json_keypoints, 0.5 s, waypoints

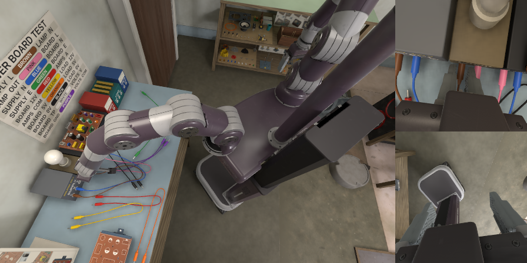R 189 -352 226, 0 0 -100, -35 -94 0, 94. L 318 700 48, 35 34 -87, 70 -72 0, 19. Base. Camera -104 428 872, 35 -27 -90, -56 -83 4
{"right": {"points": [189.2, -351.7, 345.9, 208.8, -298.8, 225.6, 169.2, -405.6, 226.1]}, "left": {"points": [275.8, 660.0, 153.2, 331.6, 686.4, 48.4, 304.6, 714.2, 48.3]}, "base": [0.0, 0.0, 0.000]}

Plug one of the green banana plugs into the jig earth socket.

{"right": {"points": [188.9, -352.2, 345.8, 208.5, -299.1, 225.7, 168.9, -406.0, 226.0]}, "left": {"points": [300.3, 602.4, 183.7, 358.3, 626.0, 79.5, 333.4, 655.0, 79.2]}, "base": [-0.1, -0.1, 0.000]}
